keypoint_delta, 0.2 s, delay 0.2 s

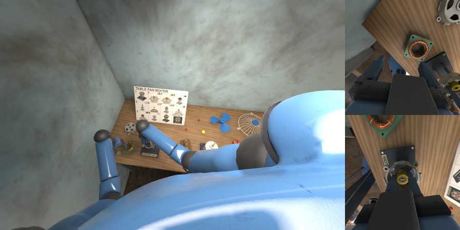R -165 837 316, 0 100 -1, 9 1 100, 31. L -364 833 255, 0 100 0, 83 0 56, 94. Base. Camera 1757, 0 84 54, 100 0 0

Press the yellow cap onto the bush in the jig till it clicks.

R500510500502501531497500470 L500500500 B500500500
